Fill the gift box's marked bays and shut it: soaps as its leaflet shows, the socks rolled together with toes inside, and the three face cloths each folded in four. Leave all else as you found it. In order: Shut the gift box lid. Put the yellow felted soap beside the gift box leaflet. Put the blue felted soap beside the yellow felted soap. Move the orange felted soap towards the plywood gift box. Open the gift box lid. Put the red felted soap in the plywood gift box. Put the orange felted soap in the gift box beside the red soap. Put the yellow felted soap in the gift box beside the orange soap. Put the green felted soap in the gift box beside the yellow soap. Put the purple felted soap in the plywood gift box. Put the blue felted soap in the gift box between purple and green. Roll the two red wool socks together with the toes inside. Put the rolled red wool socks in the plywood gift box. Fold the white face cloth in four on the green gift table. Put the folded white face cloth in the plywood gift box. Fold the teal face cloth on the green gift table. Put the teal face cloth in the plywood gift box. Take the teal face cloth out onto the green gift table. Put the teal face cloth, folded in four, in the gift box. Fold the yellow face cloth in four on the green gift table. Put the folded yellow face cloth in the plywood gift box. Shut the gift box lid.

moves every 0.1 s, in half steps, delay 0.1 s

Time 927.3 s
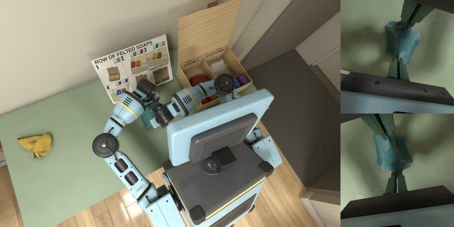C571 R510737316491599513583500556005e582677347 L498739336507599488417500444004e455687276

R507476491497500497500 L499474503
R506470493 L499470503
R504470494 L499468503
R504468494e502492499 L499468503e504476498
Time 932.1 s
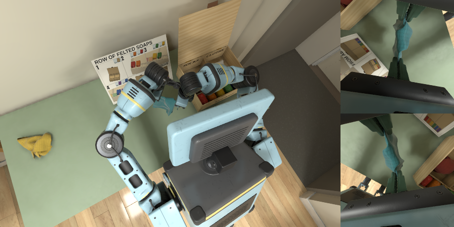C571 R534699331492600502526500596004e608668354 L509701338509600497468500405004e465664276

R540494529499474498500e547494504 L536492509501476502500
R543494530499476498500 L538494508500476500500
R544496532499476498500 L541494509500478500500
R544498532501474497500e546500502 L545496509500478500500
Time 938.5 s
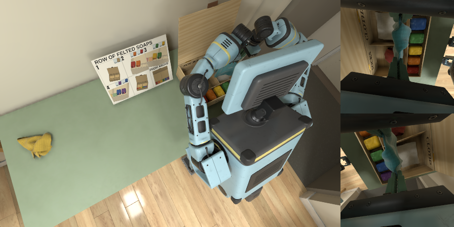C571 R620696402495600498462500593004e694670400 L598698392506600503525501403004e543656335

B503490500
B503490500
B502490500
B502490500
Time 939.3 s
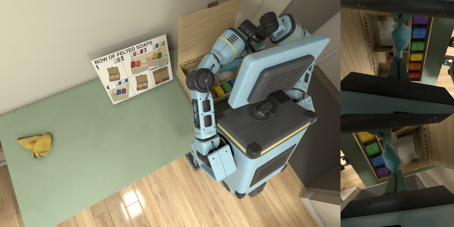C571 R627696409495600498462500593004e701670406 L605698399506600503524501403004e550656341

B503491500
B503491500
B502492500
B502493500
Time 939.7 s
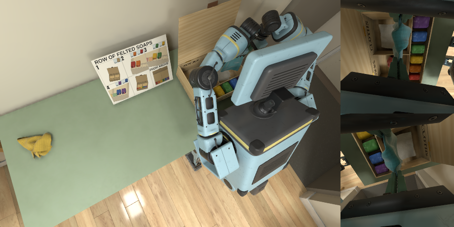C571 R630696411495600498462500593004e705670409 L608698402506600503524501403004e554656344

B502493500
B501493500
B501494499
B501496499
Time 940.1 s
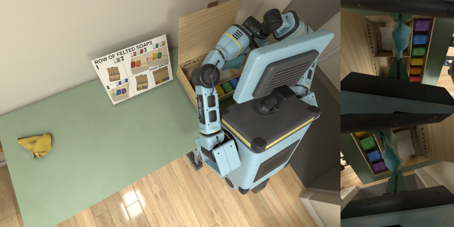C571 R633696414495600498462500593004e707670411 L610698404506600503524501403004e556656346

B501497500
B501497500
B501497500
hold
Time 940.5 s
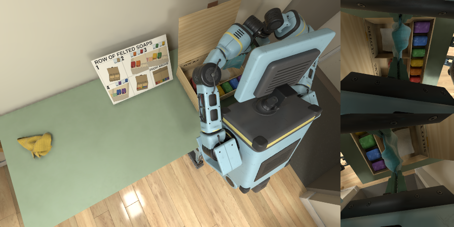C571 R634696415495600498462500593004e708670412 L612698405506600503524501403004e557656347

hold
hold
hold
hold
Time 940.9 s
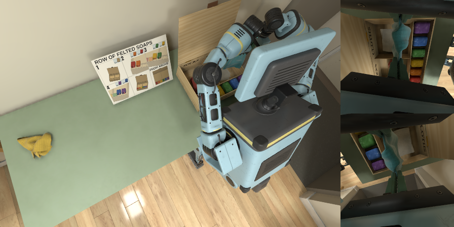C571 R634696415495600498462500593004e709670412 L612698405506600503524501403004e558656348

hold
hold
hold
hold
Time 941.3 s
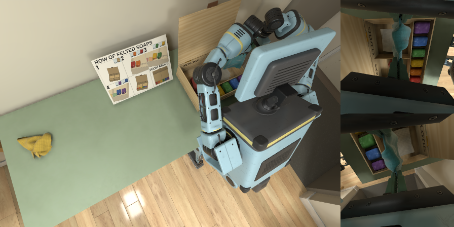C571 R635696415495600498462500593004e709670412 L612698405506600503524501403004e558656348

hold
hold
hold
hold
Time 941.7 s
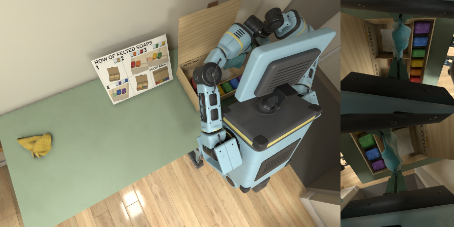C571 R635696415495600498462500593004e709670412 L612698405506600503524501403004e558656348

hold
hold
hold
hold
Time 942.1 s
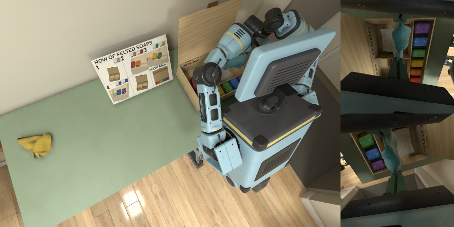C571 R634696415495600498462500593004e709670412 L612698405506600503524501403004e558656348

hold
hold
hold
hold
R497510497 L497510497
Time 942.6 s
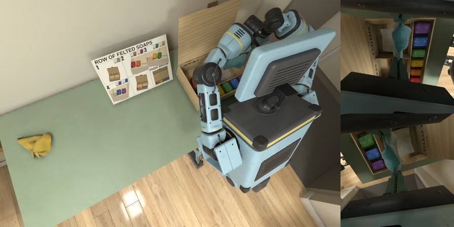C571 R634696415495600498462500593004e709670412 L612698405506600503524501403004e558656348

R491520495500498500500 L492520492500498500500
R489528494503496501500 L488528492502496499500
R488534492503496501500 L487534490502494499500
R490538491501496502500 L489536489
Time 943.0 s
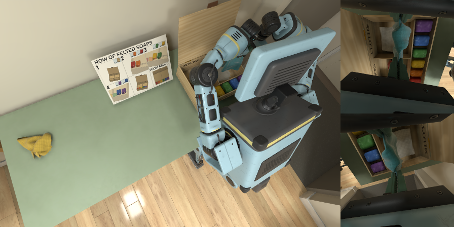C571 R633701414495600499461499592004e708672413 L610703404506600504526502403004e554657347

R492538490 L492538490503498501500
R492538492503498501500 L492538492503498501500
R494538492 L494538492
R500538489 L496538491501500502500
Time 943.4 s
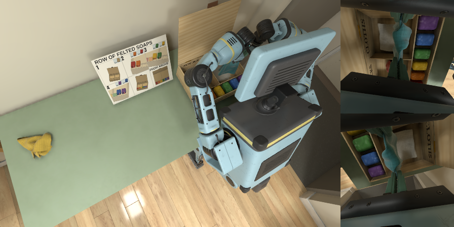C571 R631710412494600500459497591004e708675414 L608711402506600505528503404004e549660347

R503538488503500501500e511510500 L502538488503500501500
R507532482 L508534484503500501500
R512528477 L510530478503500501500
R514530477503500501500 L512528477503500501500
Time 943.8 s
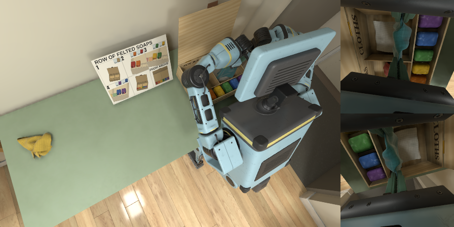C571 R631717409493600502459496591004e710678414 L609719399505600507528505404004e546663347

R511530480 L511530480503500501500
R507524486503500501500 L507526486503498501500
R505518491 L503518492
L503508497
